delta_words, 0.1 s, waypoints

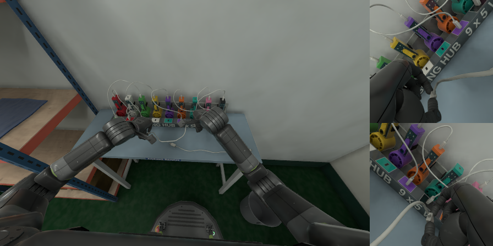R 57 479 389, -3 99 11, -14 -12 98, 4, tips 18 33 106, 19 59 108, 6 45 63, -10 43 56, -22 42 51. L -185 498 360, -10 99 14, -29 11 -95, 1, tips 18 -35 106, 19 -57 108, 6 -44 62, -10 -42 56, -22 -42 51. Base. Camera 580, 0 76 65, 100 0 0

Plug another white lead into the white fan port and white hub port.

R left 81 down 5 away 14 tipnear 1 cw 2 tipleft 9 close 3t501512494i502487492m500500500r500500500l501499500 L left 47 up 9 away 13 tipnear 2 ccw 3 tipright 9 close 1t501492496i502509495m500500500r500500500l500500500 B500501500
